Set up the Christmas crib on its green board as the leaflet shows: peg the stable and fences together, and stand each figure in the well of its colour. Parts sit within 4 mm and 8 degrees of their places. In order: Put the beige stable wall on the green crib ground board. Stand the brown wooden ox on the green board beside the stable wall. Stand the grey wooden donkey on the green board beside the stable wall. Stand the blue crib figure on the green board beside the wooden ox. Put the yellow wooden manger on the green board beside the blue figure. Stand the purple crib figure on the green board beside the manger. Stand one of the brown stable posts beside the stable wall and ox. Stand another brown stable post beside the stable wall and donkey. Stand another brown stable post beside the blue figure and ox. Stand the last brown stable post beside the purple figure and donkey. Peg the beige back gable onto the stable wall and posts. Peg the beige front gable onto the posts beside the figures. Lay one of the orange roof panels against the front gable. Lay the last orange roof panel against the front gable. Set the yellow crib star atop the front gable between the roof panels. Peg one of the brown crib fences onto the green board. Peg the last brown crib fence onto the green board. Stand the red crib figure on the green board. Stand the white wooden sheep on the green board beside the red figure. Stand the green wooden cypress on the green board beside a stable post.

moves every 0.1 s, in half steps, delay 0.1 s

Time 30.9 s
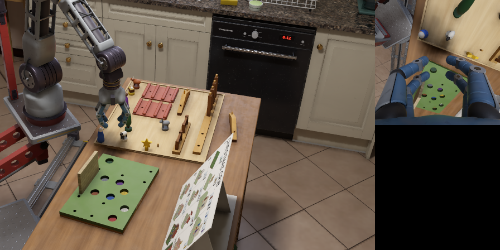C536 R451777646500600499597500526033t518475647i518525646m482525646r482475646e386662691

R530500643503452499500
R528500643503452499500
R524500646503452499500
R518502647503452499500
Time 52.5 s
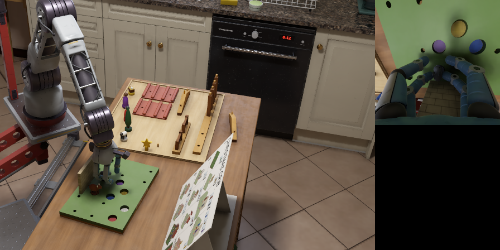C536 R450800593507599513469515406032t518476647i518524646m482517645r482483646e405681648

Rt500498500i500502500m500501500r500499500
R500498500t500498500i500502500m500501500r500499500
R498492499t500498500i500502500m500502500r500498500
R499480502i500501500
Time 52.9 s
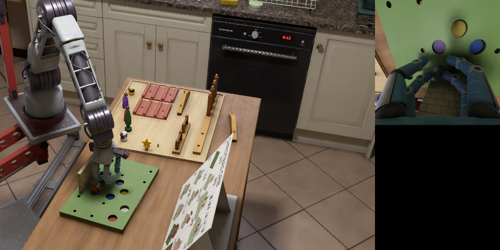C536 R450800593507599513469515406036t518474647i518526646m482519645r482482646e405680648

R499454509500494500500i500499500m500505501r500494501
R498432522498482499500i500499500m500505501
R495424555493456496500t500501500m500505501r500495501
R490436590490430494500
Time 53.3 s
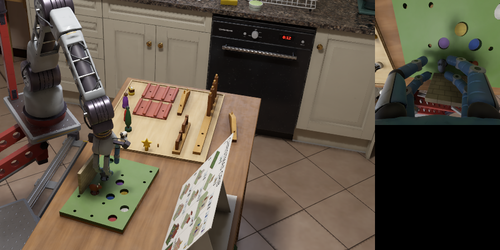C536 R449788598506599512482513402036t518473647i518525646m482523646r482476646e401675657

R485458606489414495500r500498500
R484478603489410495500m500501500
R483492602490408497500
R479496604490408497500
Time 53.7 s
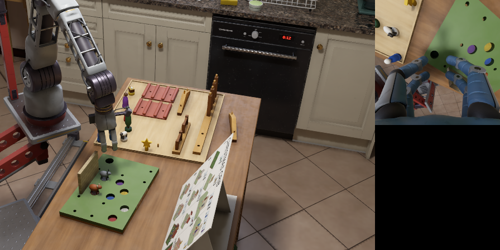C536 R446782619504600506542504410035t518474647i518525646m482525646r482475646e394666674

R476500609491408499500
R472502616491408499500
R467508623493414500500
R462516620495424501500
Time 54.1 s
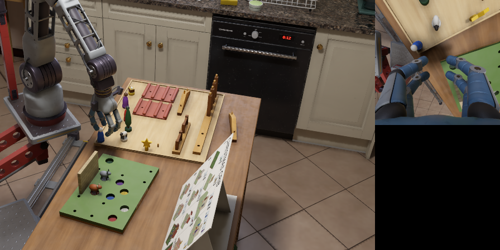C536 R441783642502600501588499452035t518474647i518525646m482525646r482475646e384662690

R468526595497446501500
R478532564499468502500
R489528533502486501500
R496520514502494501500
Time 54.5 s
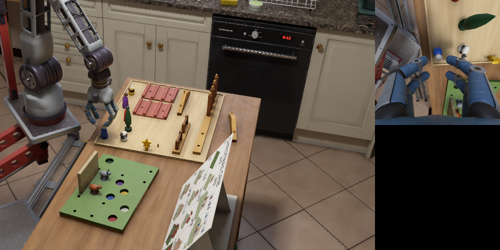C536 R436788657500600499598499478035t518474647i518525646m482525646r482474646e379661695

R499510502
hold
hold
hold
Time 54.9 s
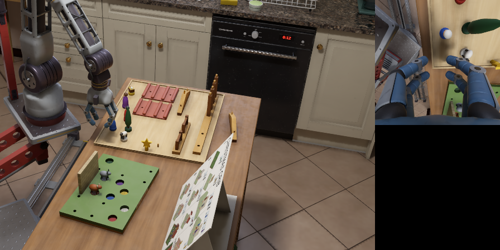C536 R436790657500600500598499479035t518474647i518525646m482525646r482474646e380661695

R503498507500496500500
R506496513500486500500
R511496528500464500500
R514496539500444500500
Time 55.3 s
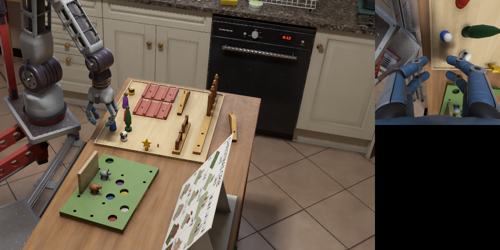C536 R437789660500600499599500490035t518474647i518525646m482525646r482474646e379661696

R516498547500428500500
R513500548500424500500
R512502545500432500500
R508502540501448498500
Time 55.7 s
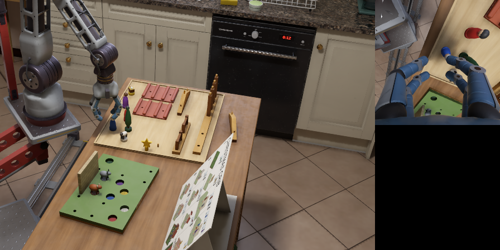C536 R440789669500600499592500538035t518474647i518525646m482525646r482474646e378661697

R506504529501468498500
R501504517500482500500
hold
hold
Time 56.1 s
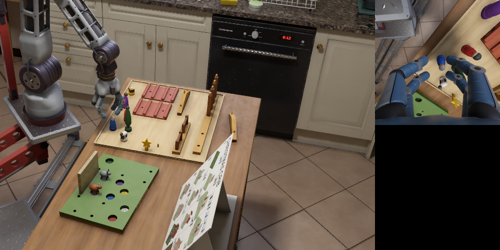C536 R441790673501600499585500553035t518474647i518525646m482525646r482474646e378661698

R500500500
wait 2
R503500507
R507500511500498500500
R508500514
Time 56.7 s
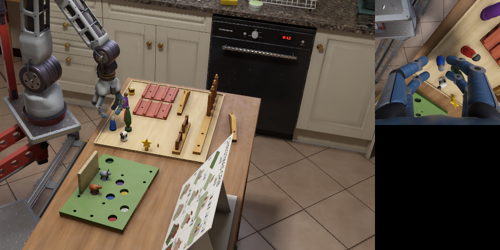C536 R442790675501600499585500553035t518474647i518525646m482525646r482474646e378661698

R505500510
R503500507
hold
hold
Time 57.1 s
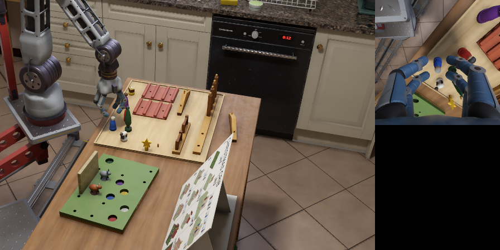C536 R442790676501600499584500554035t518474647i518525646m482525646r482474646e378661698

hold
R500516500
R500532500
R500546500
R498548499500498500500
R498542499
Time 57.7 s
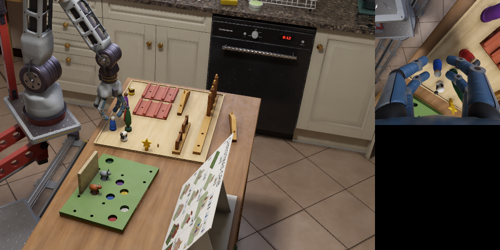C536 R443796676501600499584500554035t518474647i518525646m482525646r482474646e386662695

R500528500
hold
hold
R500500500
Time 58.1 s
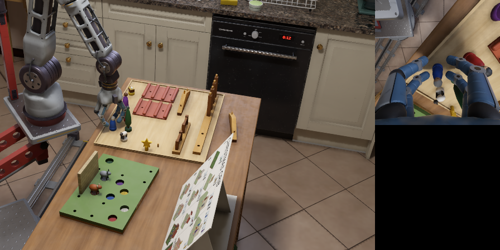C536 R442801676500600499584500554035t518474647i518525646m482525646r482474646e389662694

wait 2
Rm500497501r500503501
Rm500493498r500508498
Rm500493498
Rm500492498r500508498
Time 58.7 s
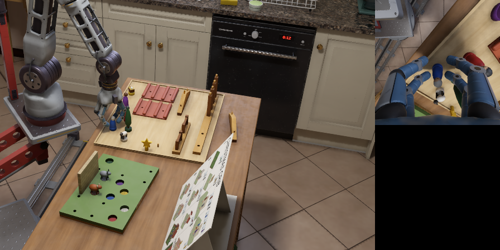C536 R442801676501600499584500554035t518474647i518525646m482520645r482480645e390662694

Rm500494499r500506499
Rm500495499r500506499
Rm500494499r500506498
Rr500506498
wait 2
R500492500
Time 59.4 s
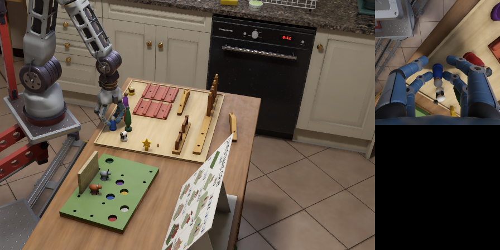C536 R443801676501600499584500554035t518474647i518525646m482518645r482483645e389662694

R500478500
R502448497500504500500
R507426485500510500500
R521420450500524500500
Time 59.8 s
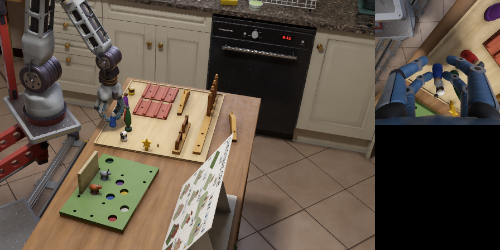C536 R443792675501600499586500552035t518474647i518525646m482518646r482483645e381661697

R538432411502542501500
R548454379502558501500
R545474368500570500500
R541490363498580499500
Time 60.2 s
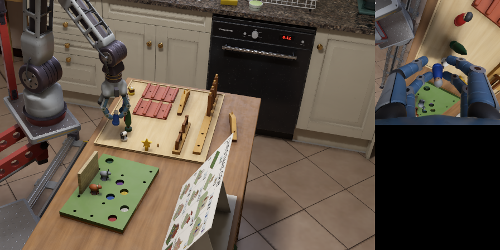C536 R451782653501600500598499518035t518474647i518525646m482518646r482483645e386662692

R538496364497588501500
R533500368497592501500
R527502374499592502500
R519502380498594499500
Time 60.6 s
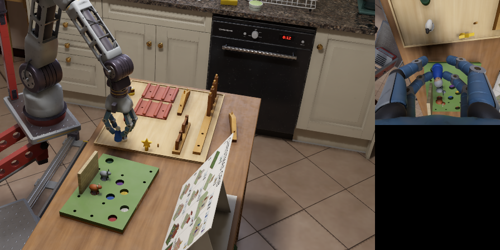C536 R457781627500600500590500457035t518474647i518525646m482518646r482483645e397666678

R516502386498594499500
R510500394498594499500
R508502397499594502500
R502500401497594501500
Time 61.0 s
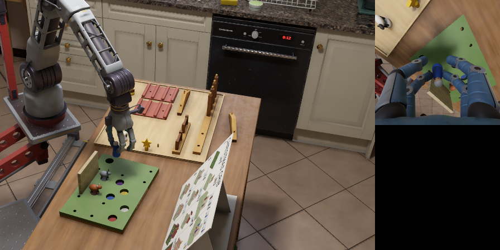C536 R459781605500600500545500411035t518474647i518525646m482518646r482483645e404672665

R501502402497594501500
R498502403498594499500
R496510402500592500500
R491526399500588500500
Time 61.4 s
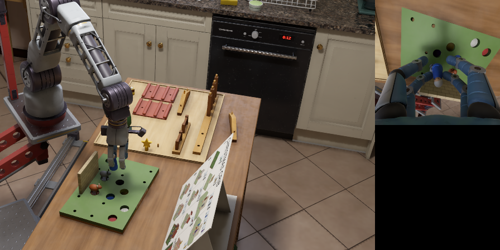C536 R458782585500600500481500402035t518474647i518525646m482518646r482483645e407678653

R492546402498582499500
R494560429497558501500
R497560463497532501500
R498546487498512499500
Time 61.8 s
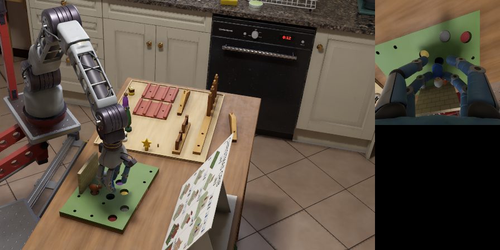C536 R457792570500600499442499418035t518474647i518525646m482518646r482483645e411687641

R499526497
R502512501500500500500
hold
R500500500
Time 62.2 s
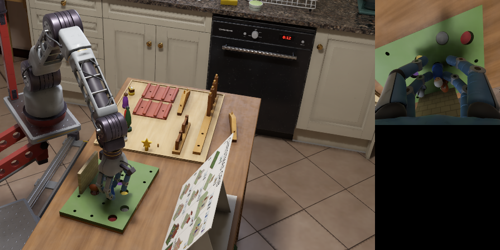C536 R457796570500600499441500419035t518474647i518525646m482518646r482483645e411689640

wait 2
R500500500497500501500
R501502503496500502500
R501502503498500503500
R500504500
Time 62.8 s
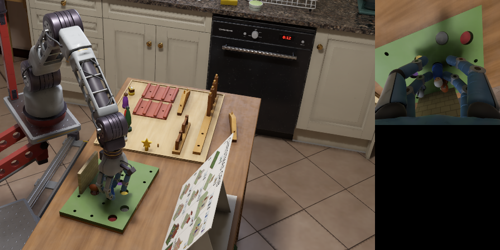C536 R457796570499600498441498419035t518474647i518525646m482518646r482483645e412688641

R498506499499500502500
R500508500
R500508500
R500510500
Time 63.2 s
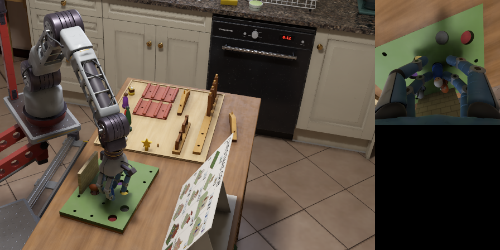C536 R457797570498600497441497419035t518474647i518525646m482518646r482483645e412689640

R500510500
R500510500
R500508500
R499508502
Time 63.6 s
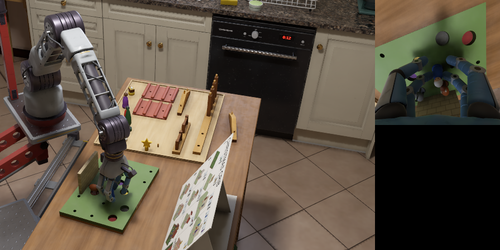C536 R457799570498600497441497419035t518474647i518525646m482518646r482483645e413690640

R500508500
R500504500
hold
hold
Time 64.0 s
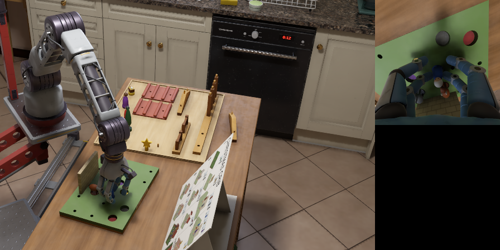C536 R457800570498600497441497419035t518474647i518525646m482518646r482483645e413690639

hold
Rm500497499r500503499
R500498500m500499500r500501500
Rt500499500i500501500m500501500r500499500
Rm500501500
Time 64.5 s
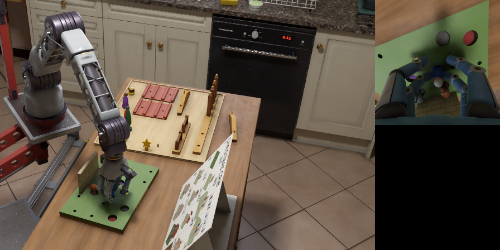C536 R457800570498600497441497419035t518474647i518525646m482518646r482482646e413690639

Rt500498500i500502500m500501500r500499500
Rt500498500i500502500m500501500r500498500
R500492500t500497500i500503500m500503500r500497500
R499478502500498500500t500499500i500501500m500503500r500496500
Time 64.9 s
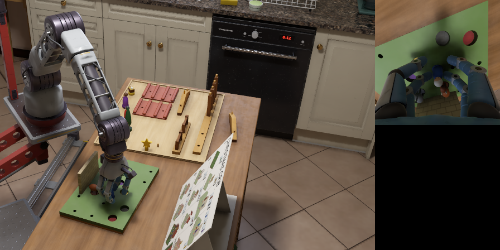C536 R457800570498600497441497419040t518472647i518528647m482520646r482480645e413690639

R500446507500492500500m500507500r500494501
R503420523500484500500t500501500i500499500r500494501
R506410560500464500500
R507416596502442501500
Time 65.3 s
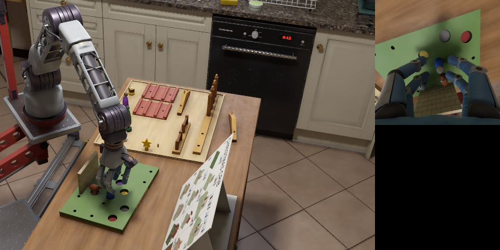C536 R457786575499600497451497413040t518472647i518528647m482526646r482474646e409683647

R511438621503424502500
R511462628503412502500r500499500
R510484630503406502500
R509492625503404502500
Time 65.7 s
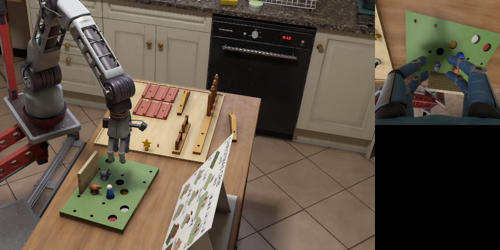C536 R459777600499600497507497400039t518472647i518527647m482527646r482473646e404672665

R510498618503404502500
R509500616504404500500
R508500615504404500500
R507500612503404499500
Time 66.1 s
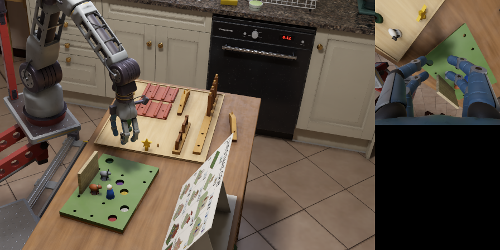C536 R462777624499600498568499427039t518472647i518527647m482527646r482473646e399667677

R504500613502404501500
R503500611502404501500
R501500613503404502500
R501500613504404500500
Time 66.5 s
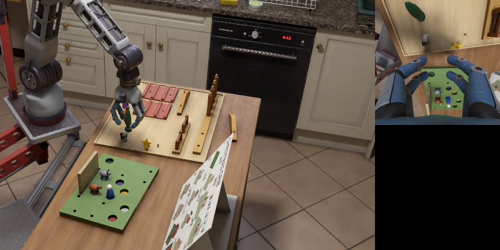C536 R463777646499600497599500485039t518472647i518527647m482527646r482473646e394664688

R500500615504404500500
R497500617503404499500
R495500621502404501500
R492500621502404501500
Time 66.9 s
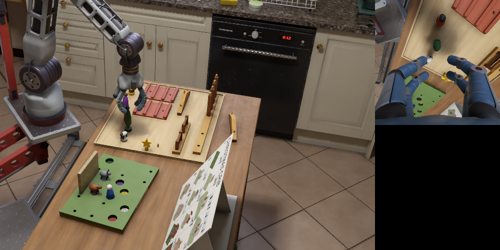C536 R462777670500600498587501550039t518472647i518527647m482527646r482473646e387662695

R490500625502406501500
R487500630503406499500
R484502635504404500500
R480504637503404502500
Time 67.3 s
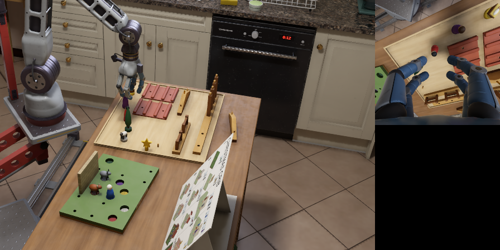C536 R460777696501600498537501593039t518472647i518527647m482527646r482473646e382661700

R478510641502408501500
R477520643503412499500
R476542635503422499500
R477562619503436502500
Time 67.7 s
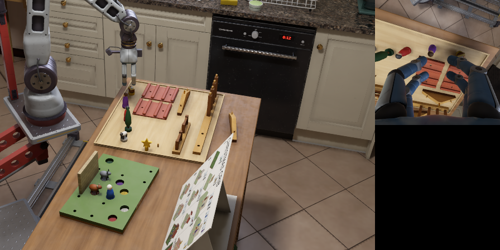C536 R456781725501600499477502597039t518472647i518527647m482527646r482473646e383661704

R484572584502456501500
R490568548503474499500
R496550519503488499500
R500530507
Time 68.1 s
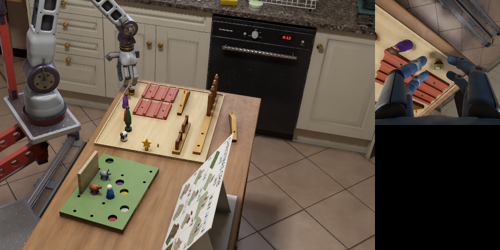C536 R453794737501600499455501589039t518472647i518527647m482527646r482473646e393663710

R502512501
hold
hold
R500510500
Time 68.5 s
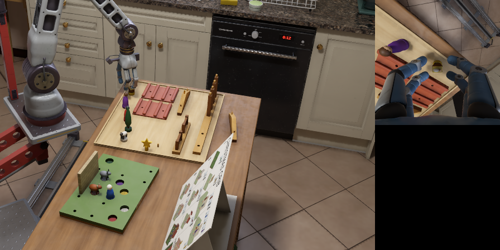C536 R453796737501600500455501589039t518472647i518527647m482527646r482473646e395664711

R499518497
R499526497
R500526500
R502524501500498500500
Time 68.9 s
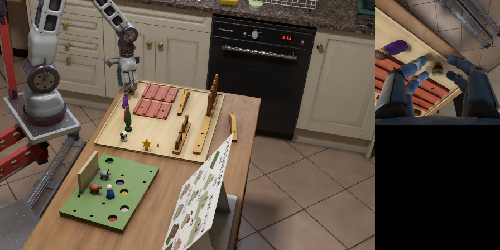C536 R453800737501600500455500589039t518472647i518527647m482527646r482473646e398665712

R500514500
R500506500
hold
hold
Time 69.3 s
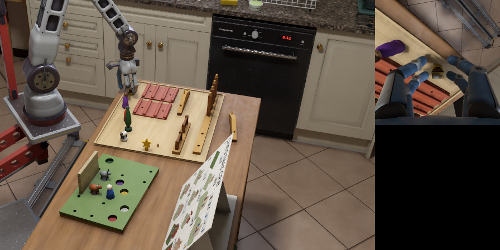C536 R454802737501600500454500589039t518472647i518527647m482527646r482473646e400665713

hold
Rm500497501r500503501
Rm500493499r500507499
Rr500508498
Rm500493498r500508498
Rm500494499r500507499
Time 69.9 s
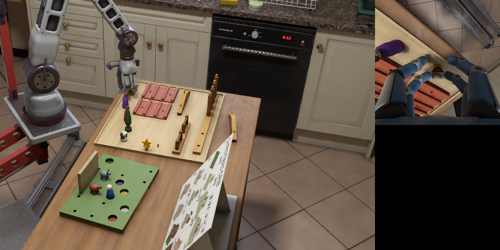C536 R454802737501600500454500589039t518472647i518527647m482521645r482479645e400665713

Rm500494499r500506499
Rm500494499r500506499
Rr500506498
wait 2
R500490500
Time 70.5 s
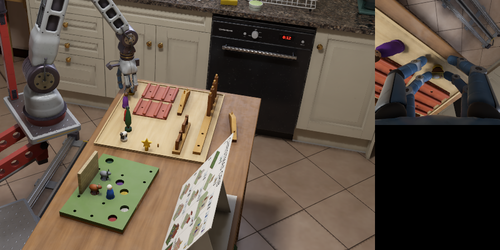C536 R454802737501600500454500589039t518472647i518527647m482520646r482481646e400665713

R499476497500502500500
R500448493500508500500
R504422481500514500500
R511400455500526500500
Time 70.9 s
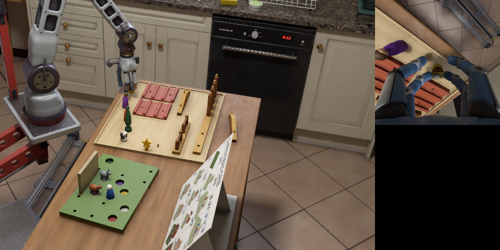C536 R453795736501600500458500591039t518472647i518527647m482520646r482481646e392663709

R517396426500540500500
R522410399500558500500
R523432381499570502500
R527454367499582502500
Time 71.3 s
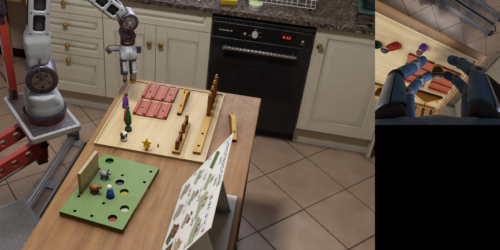C536 R457776720501600500488500599039t518472647i518527647m482520646r482481646e378661701

R526468361499588502500
R523480362497594501500
R523488366497594501500
R520496371497596501500
